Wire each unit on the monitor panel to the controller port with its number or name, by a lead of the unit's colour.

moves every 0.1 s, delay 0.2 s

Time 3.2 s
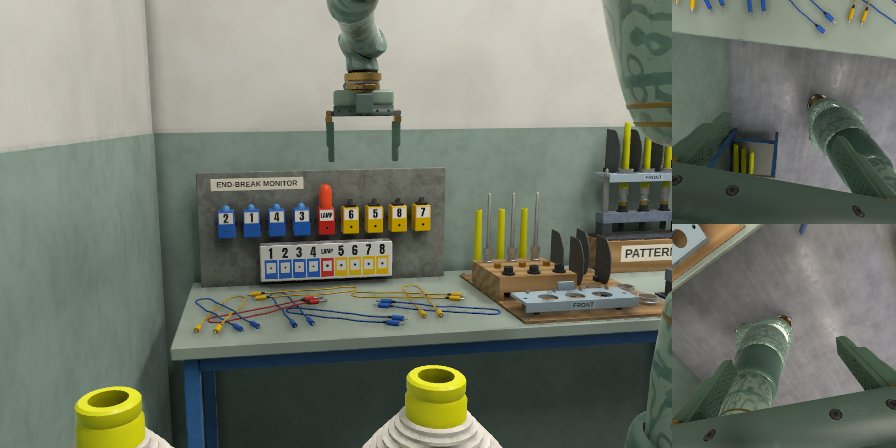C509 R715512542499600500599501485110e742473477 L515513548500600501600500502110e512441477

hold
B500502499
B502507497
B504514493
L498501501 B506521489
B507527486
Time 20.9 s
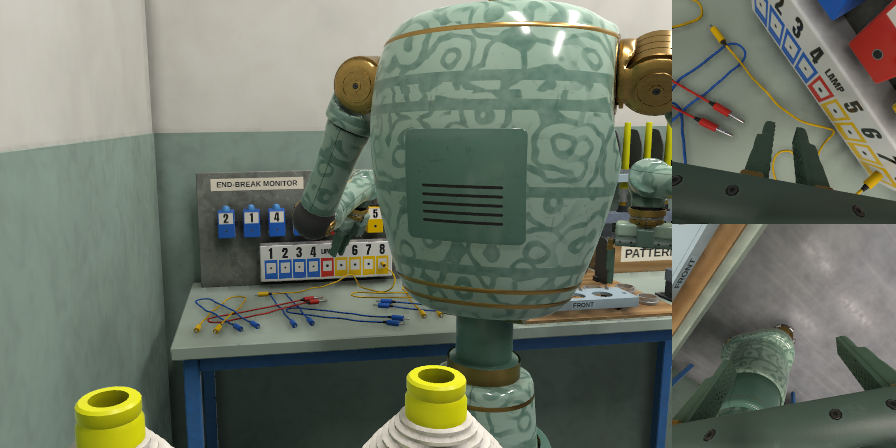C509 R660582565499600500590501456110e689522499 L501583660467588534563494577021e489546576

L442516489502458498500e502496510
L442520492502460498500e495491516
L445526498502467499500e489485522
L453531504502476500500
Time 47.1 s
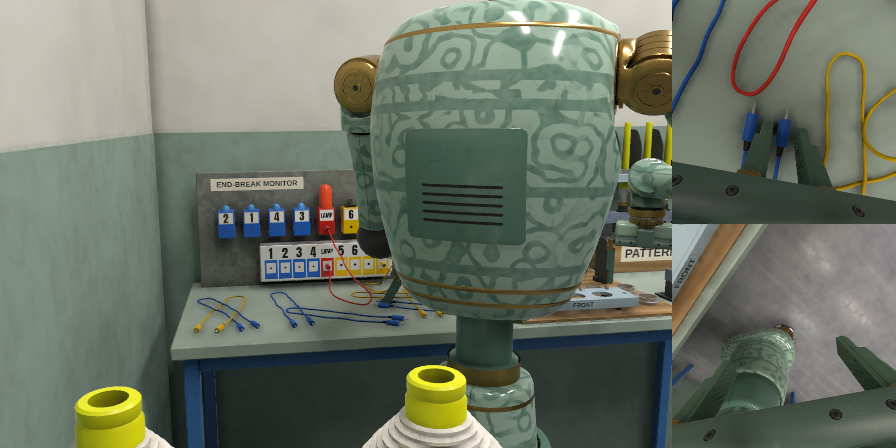C509 R660582565499600500590501456110e689522499 L533610637454588514529500596024e524554566

hold
hold
hold
L499488496e498501495
L497476493
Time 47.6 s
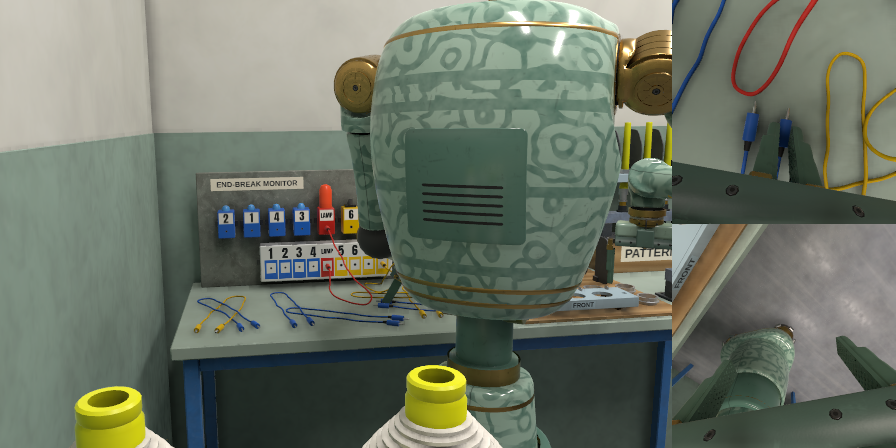C509 R660582565499600500590501456110e689522499 L533610637454588514529500596012e524554565

L487464491500503500500
L475458491500506500500
L464460495500512501500e474503483
L456466500500518501500e457501489
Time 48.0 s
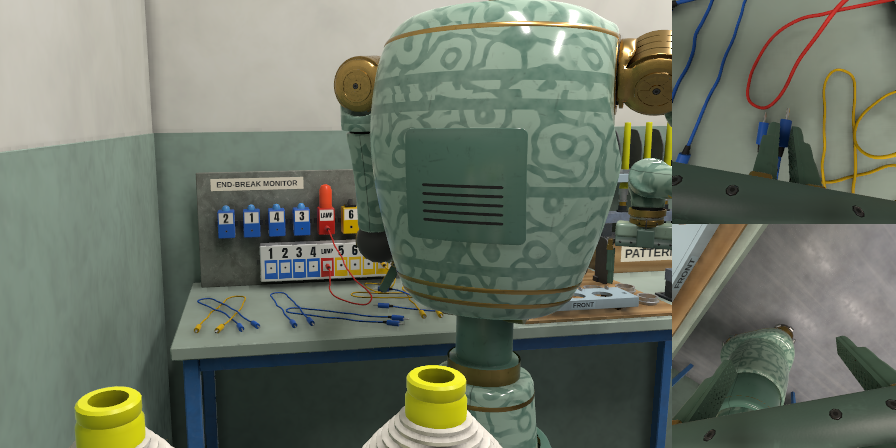C509 R660582565499600500590501456110e689522499 L529598634455588516532500595012e523555561

L450474505500522501500e442497493
L447480509500525501500e430490495
L447486513500526501500e422480497
L447491515501527500500
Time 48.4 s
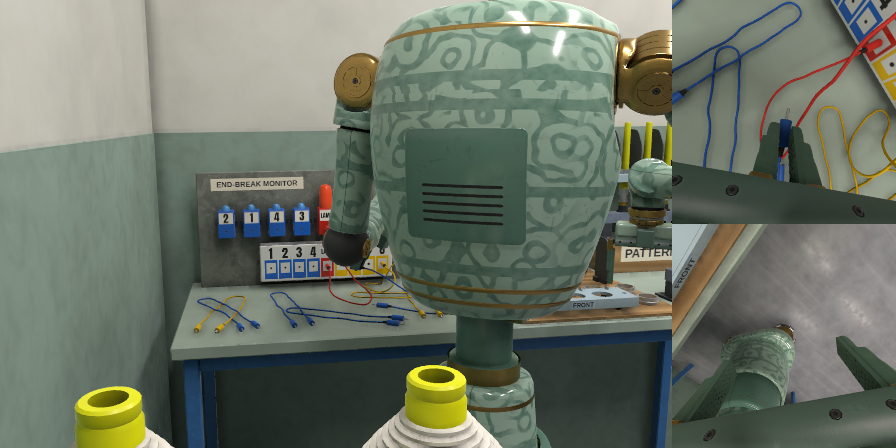C509 R660582565499600500590501456110e689522499 L510585634461588528557500582012e506555555

L448495517501527500500
L449498519500526500500
L450502522500525500500
L452506524501523500500
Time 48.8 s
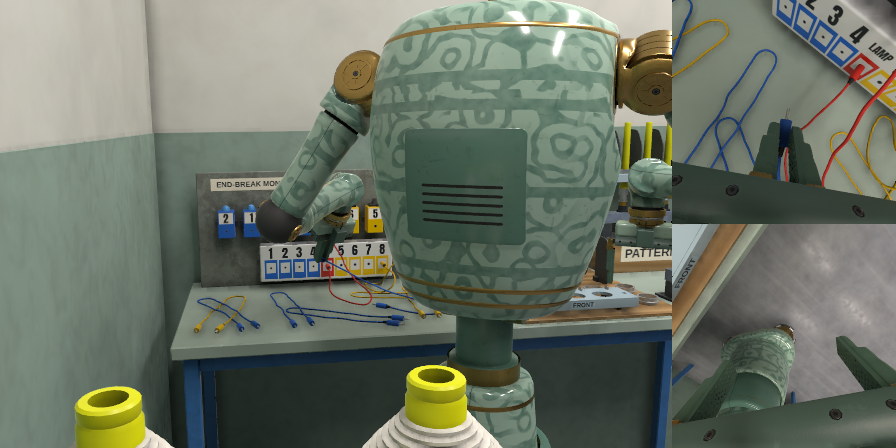C509 R659582565499600500590501456110e689522499 L488582640474587542585500553012e473543553

L454510527501521500500
L458515529501517500500
L463521533501512500500
L469525535501507500500
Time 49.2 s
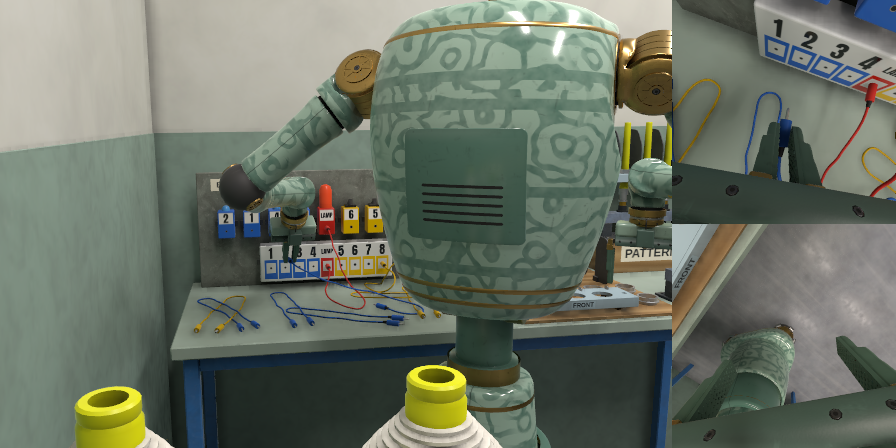C509 R660582565499600500590501456110e689522499 L468585651489587548597500523012e456526555

L480523528
L491517519
L498509508
L500504502
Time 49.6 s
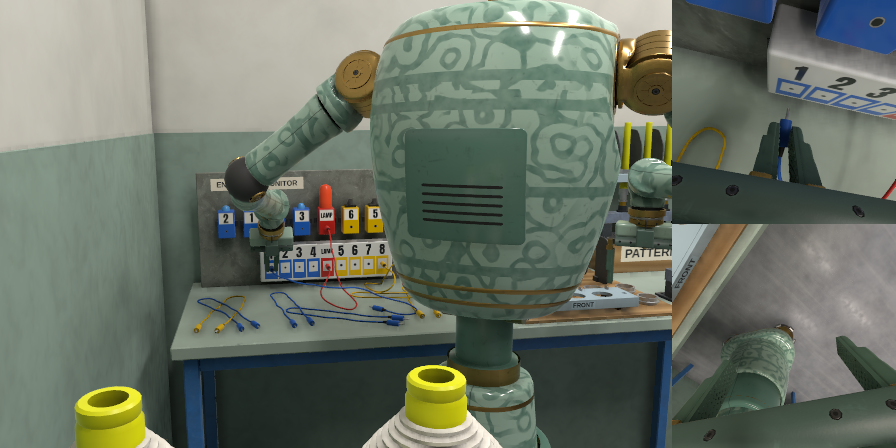C509 R660582565499600500590501456110e689522499 L457594663494586550599499514012e456524567

hold
hold
L501500499
hold
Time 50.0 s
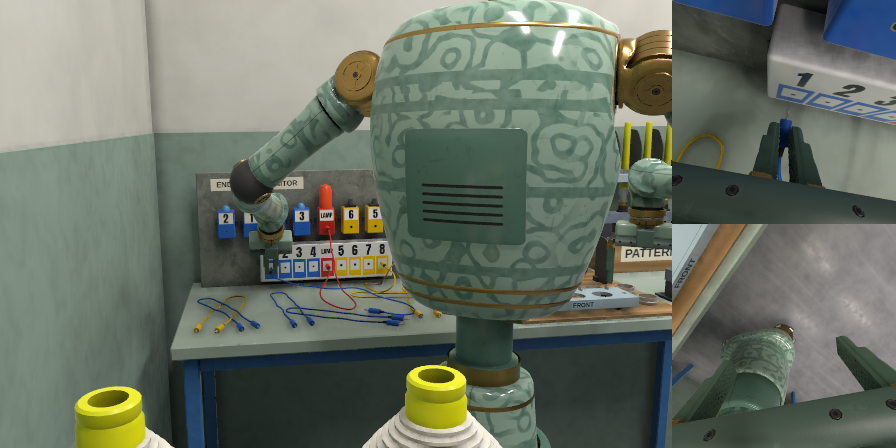C509 R660582565499600500590501456110e689522499 L456596666493586550599500514012e458525570

hold
hold
hold
hold
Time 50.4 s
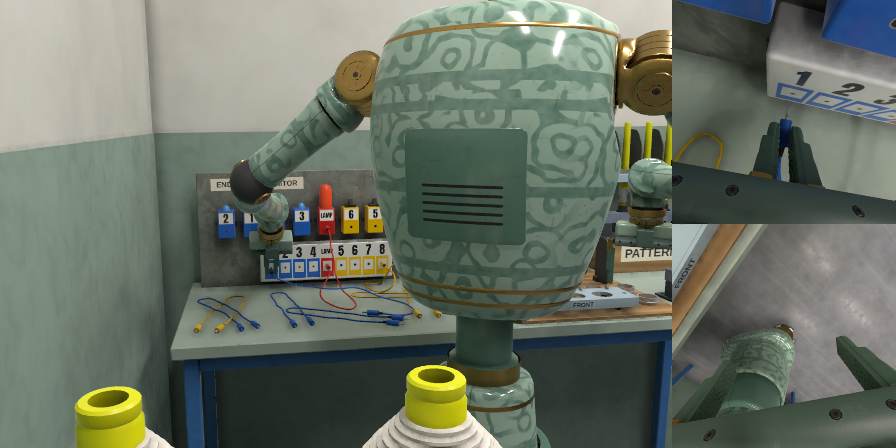C509 R660582565499600500590501456110e689522499 L456596666493586550599499514012e458525569

hold
hold
L500499505
L500499510499500501500
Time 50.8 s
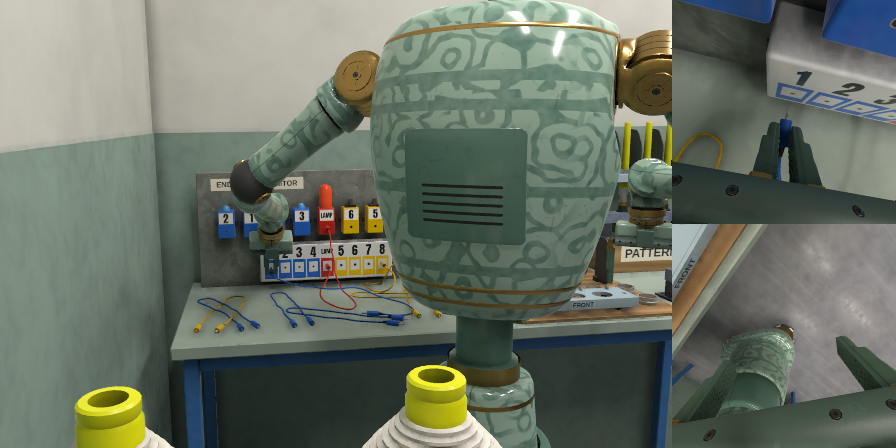C509 R660582565499600500590501456110e689522499 L456596666493586550599499514012e458525569

L500499510
L499500507
L499500505
L499499506
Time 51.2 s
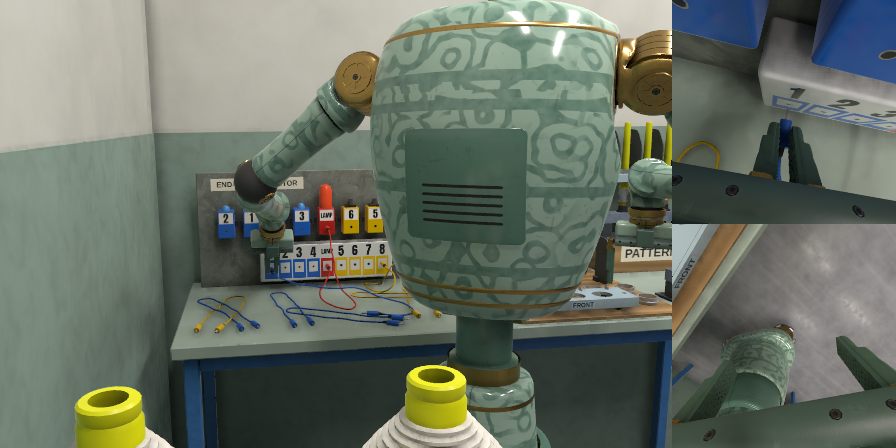C509 R660582565499600500590501456110e689522499 L456596669493587549599500514012e460525573

L499500509
L499500512
L499500513
L499500513
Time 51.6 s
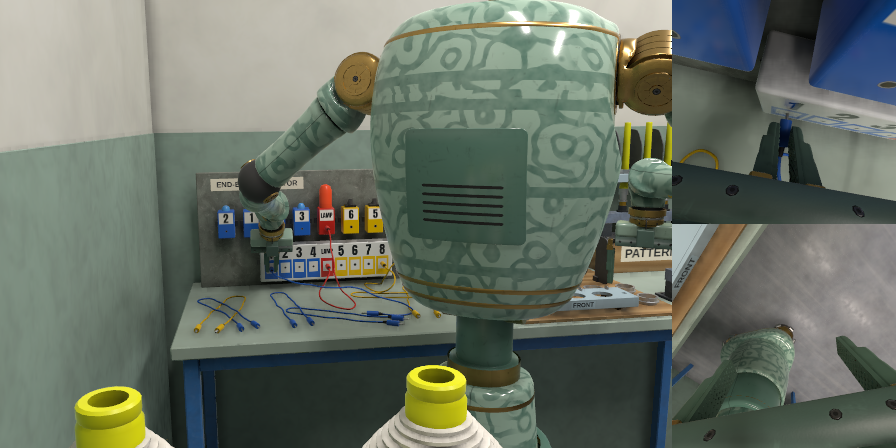C509 R660582564499600500590501456110e689522499 L456596672492587549599501514012e461526576

L498500513
hold
hold
hold
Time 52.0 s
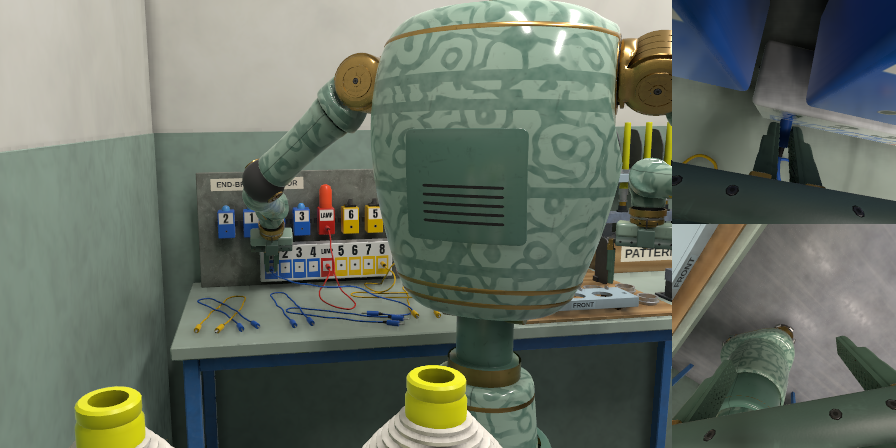C509 R660582564499600500590501456110e689522499 L455596673493588547599501514012e463526579

hold
hold
L500499504
L501499500
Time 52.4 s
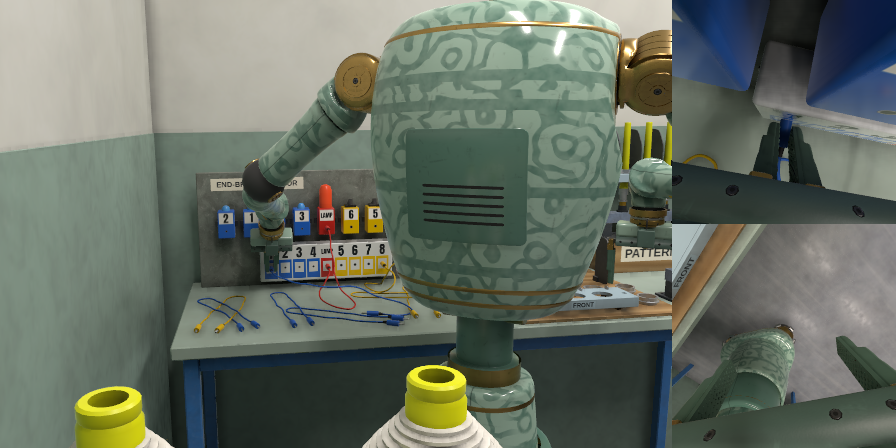C509 R660582564499600500590501456110e689522499 L455596673493588547599501514011e463526579

L501499499
L502499499501501499510
hold
hold
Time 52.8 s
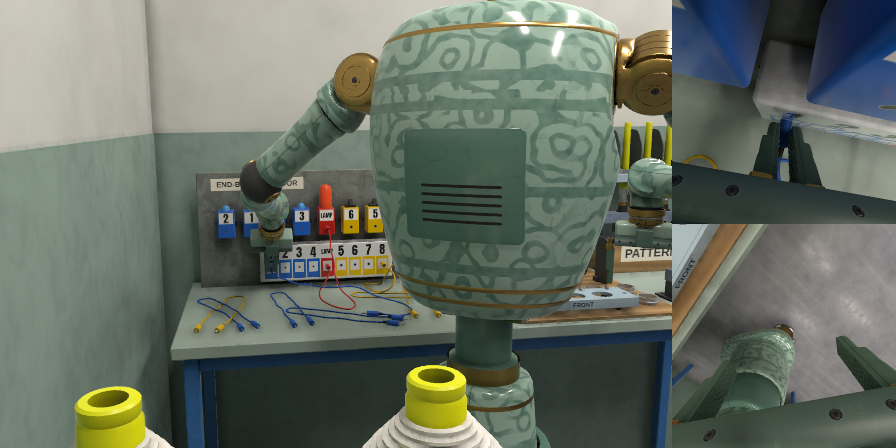C509 R659582565499600500590501456110e689522499 L455596673492587549599501514011e462526577

hold
L500499498
L502493489
L505485478500501501500
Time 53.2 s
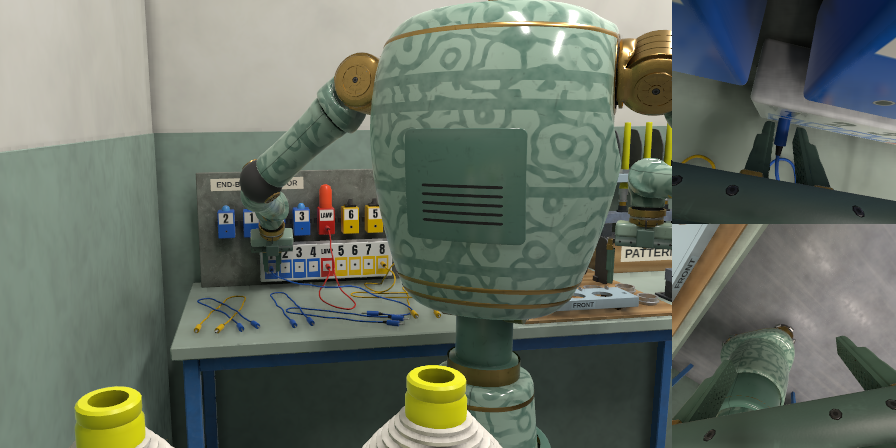C509 R660582565499600500590501456110e689522499 L456596673493587549599500514021e462526577

L513479465501508500500
L521476457500518500500
L526480459500530500500
L528487466500539500500e481474479
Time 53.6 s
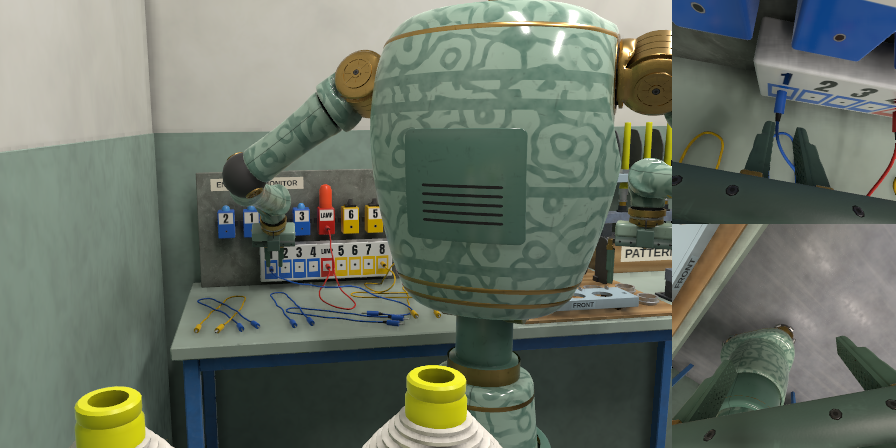C509 R660582565499600500590501456110e689522499 L460590662497586550600500506021e455522568

L526492473500542500500e488479489
L524494477500543500500e493485497
L522495479500544500500e497492502
L522497480500544500500
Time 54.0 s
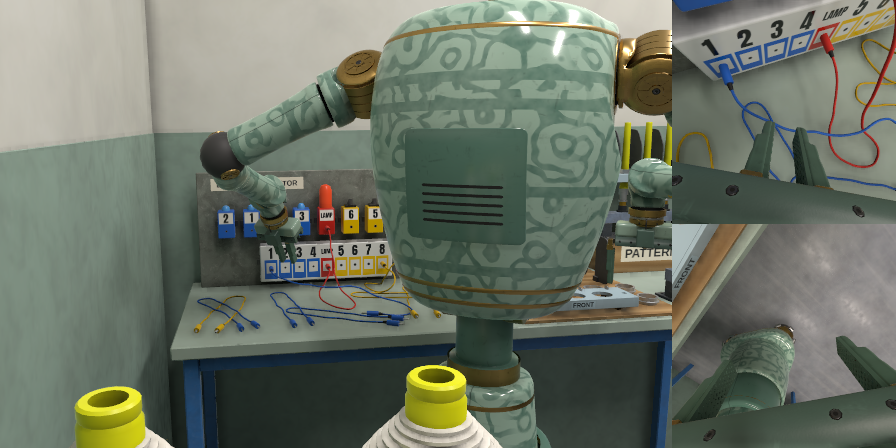C509 R660582565499600500590501456110e689522499 L471584648523587545588502452021e446511557

L521498482500544500500
L520498482500544500500
L519499482500544500500
L518500483499543500500
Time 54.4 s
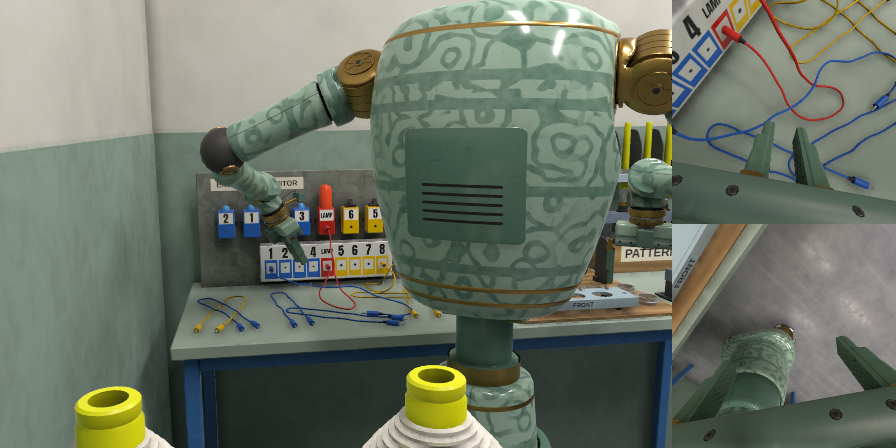C509 R660582565499600500590501456110e689522499 L481583640544587522541503409021e446509560

L517500484499543501500
L516500485500543501500
L516500485500543500500
L515501485499543500500
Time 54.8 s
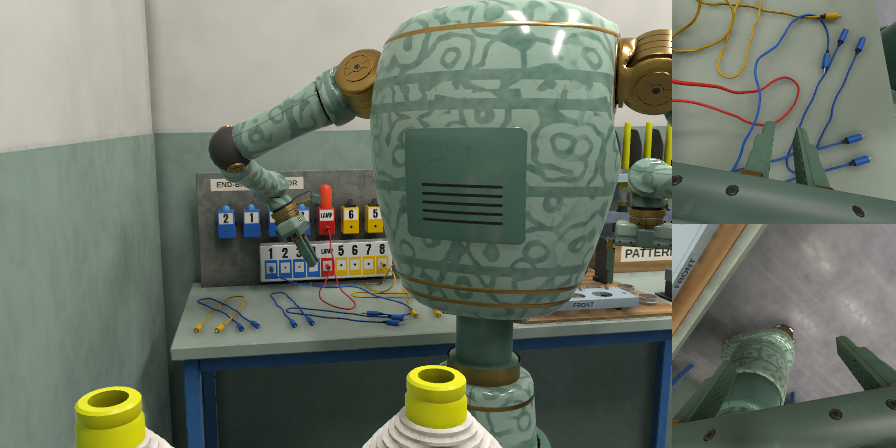C509 R660582565499600500590501456110e689522499 L488584633547588491478503403021e448508570

L515502486499543501500
L515502487500542501500
L514502487500542501500
L514503488500543501500
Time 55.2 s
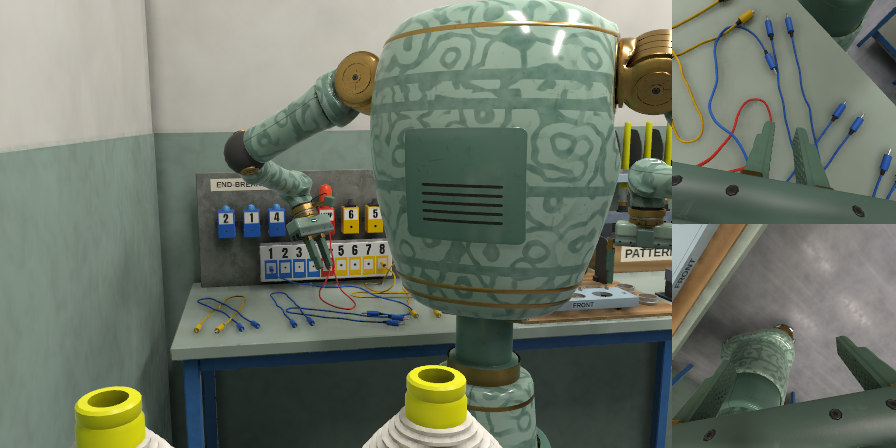C509 R660582565499600500590501456110e689522499 L495584626532588465423502436021e454511580

L514503489499542501500
L514504489499542501500
L514504490500543501500e520518508
L514505491500542501500
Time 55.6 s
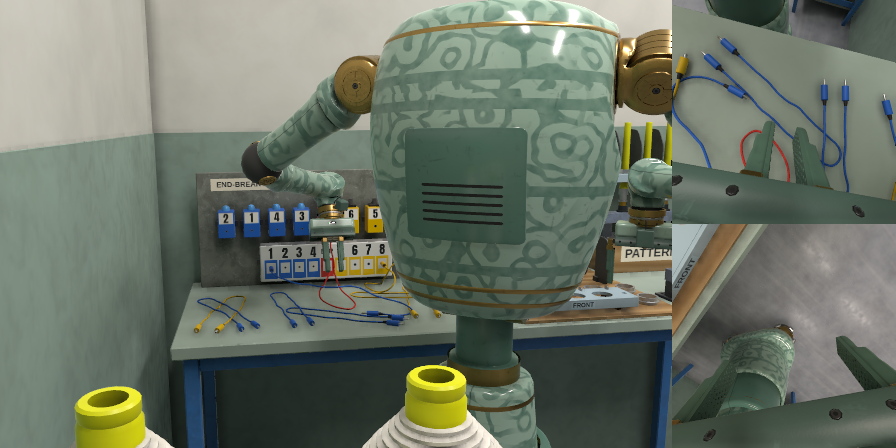C509 R660582565499600500590501456110e689522499 L501586622503588453400500494021e462517587

L514505491499542501500
L514506492499542501500
L516507493500542500500
L516508493500542500500e513508504
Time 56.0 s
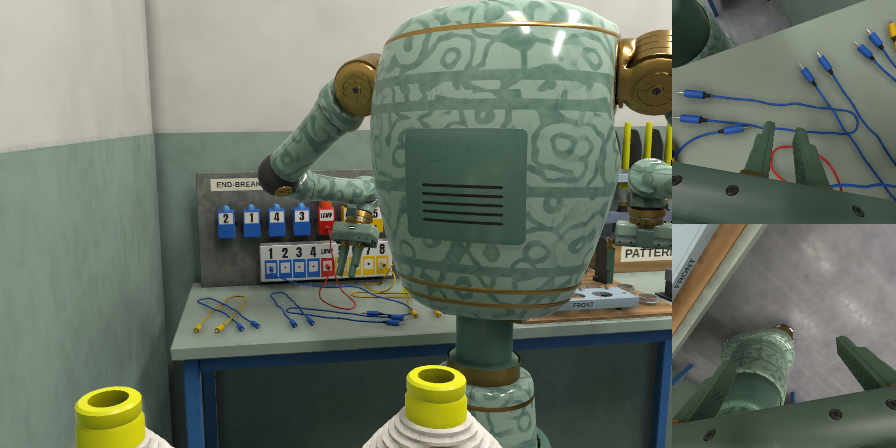C509 R660582565499600500590501456110e689522499 L507588618472588460417499556021e470524591

L517509492500542501500e512506504
L518512492500542501500
L521518492500541501500
L524523491500538501500
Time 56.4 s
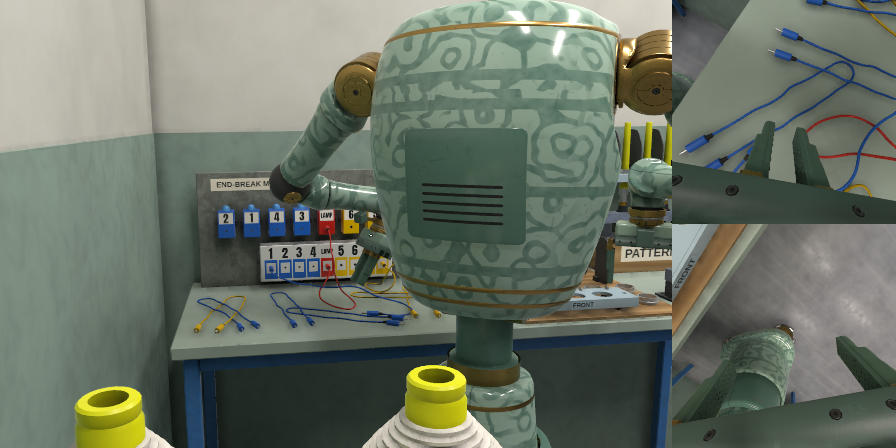C509 R660582565499600500590501456110e689522499 L515592615453587485466498594021e476528592

L519524492500524500500
L511522495500509500500
L504514498
hold
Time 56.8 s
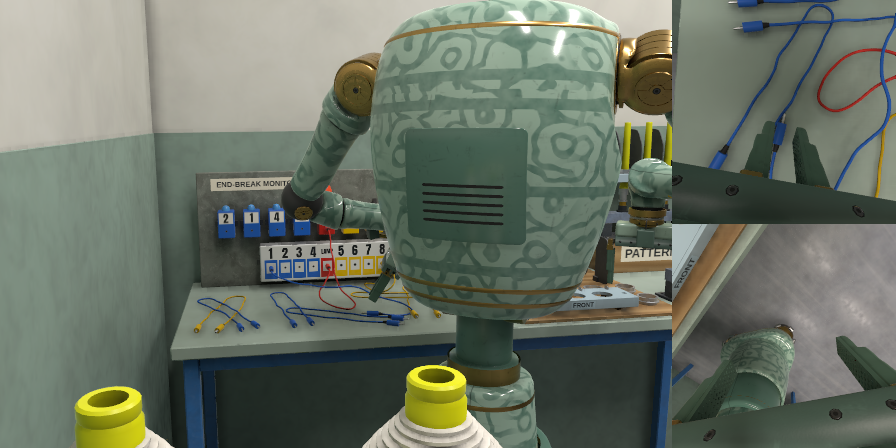C509 R660582565499600500590501456110e689522499 L523602612450586507511498599021e483537587

hold
hold
hold
L499502501499502501497
L498504501498504502500
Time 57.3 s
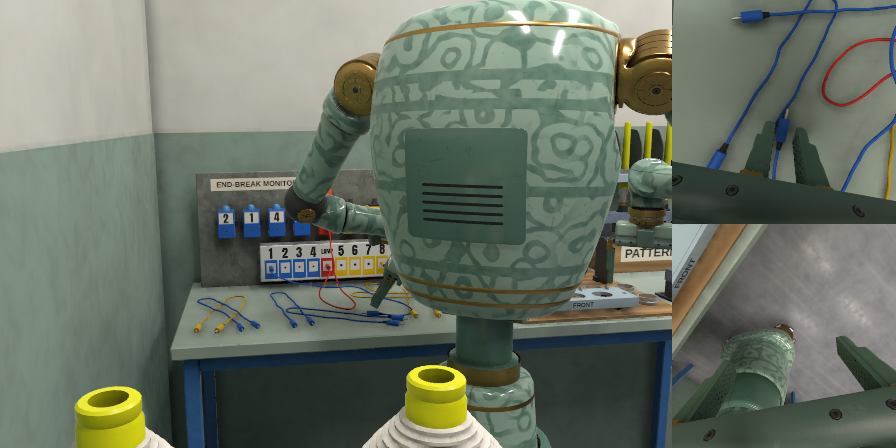C509 R660582565499600500590501456110e689522499 L524604612450586507511498599021e484538586

L498507500499503502500
L498508500500502501500
L499507500
L500504501
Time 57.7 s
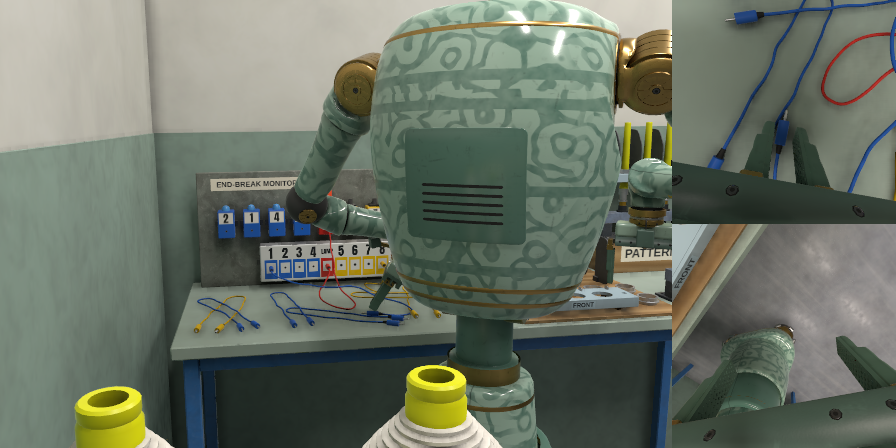C509 R660582565499600500590501456110e689522499 L523606612448585508515500599021e485539586

L501502507
L502501513
L502502511
L501503504
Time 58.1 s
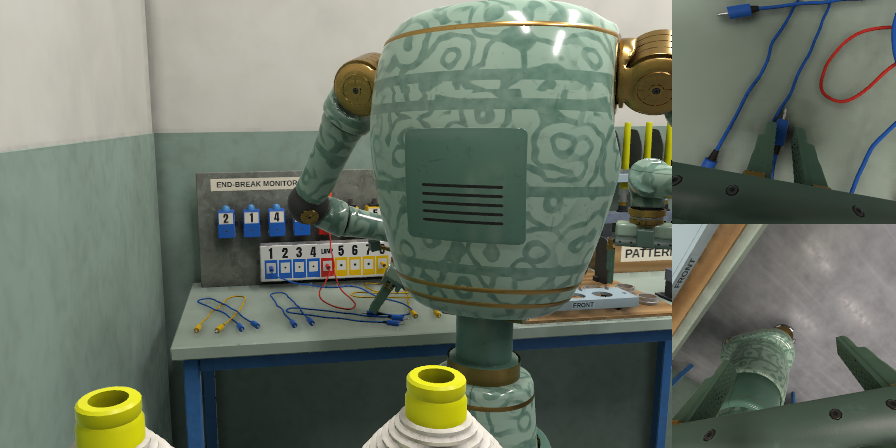C509 R660582565499600500590501456110e689522499 L523608614448585508516500599019e486539586

L500504500
L500503499
hold
hold
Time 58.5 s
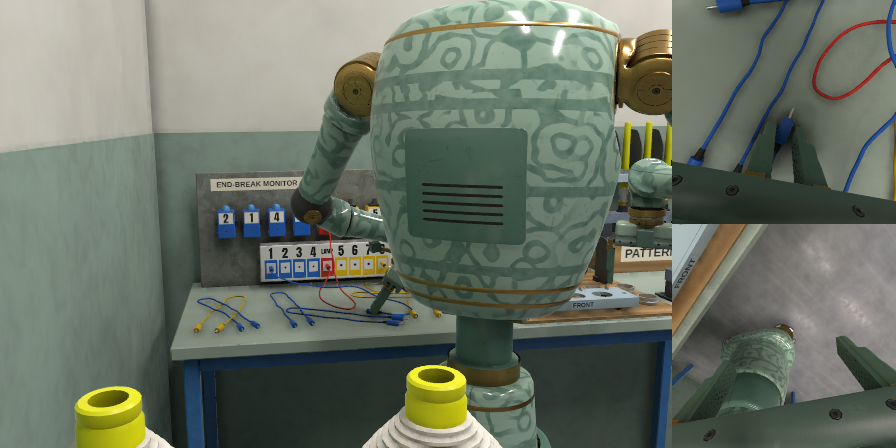C509 R660582565499600500590501456110e689522499 L523610616448585508516500599019e488539587

L499500500500500500481
hold
hold
hold
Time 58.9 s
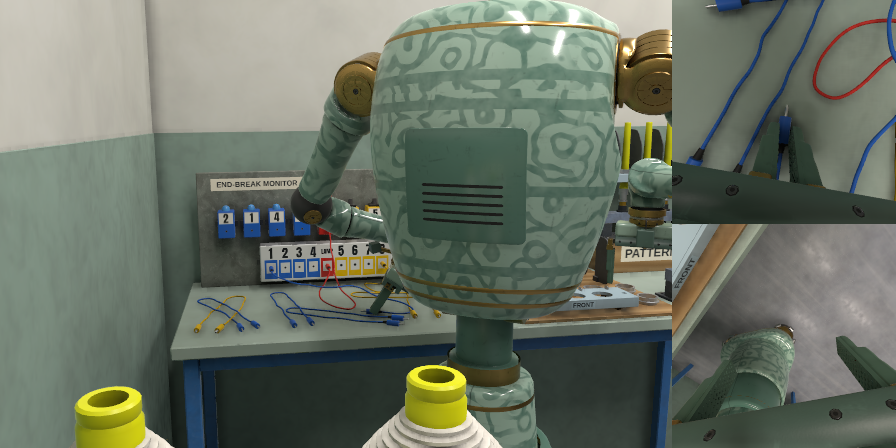C509 R660582565499600500590501456110e689522499 L523610616448585508516500599012e488539587

hold
hold
L498489497
L495477494500498500500e488496498
L486468495500487500500
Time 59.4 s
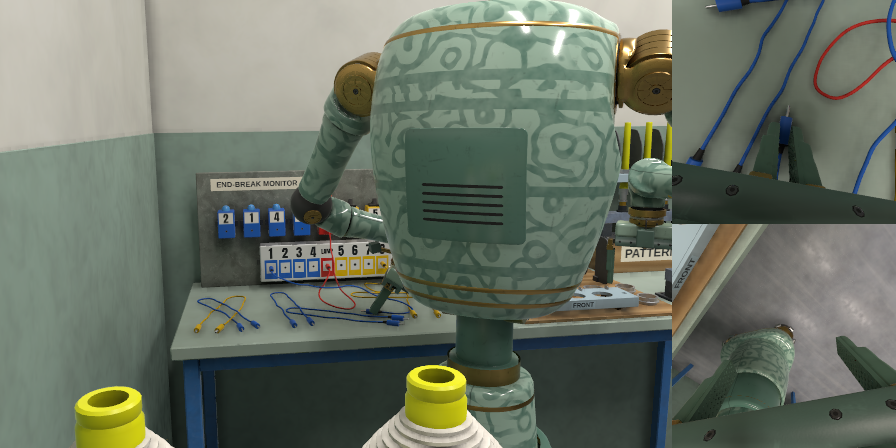C509 R660582565499600500590501456110e689522499 L523609616448585508516500599012e488539587

L478465498500475500500e479478514
L476470501499467500500e480470522
L477477503499463500500
L479482503499461500500
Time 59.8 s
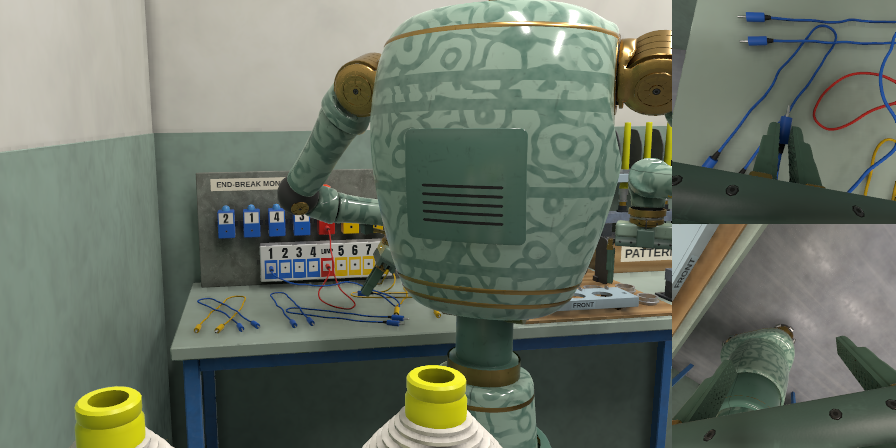C509 R660582565499600500590501456110e689522499 L517596614449586497492499600012e480534589

L481485504500461500500
L482487504500461500500
L483488505500462500500
L483489505500462500500
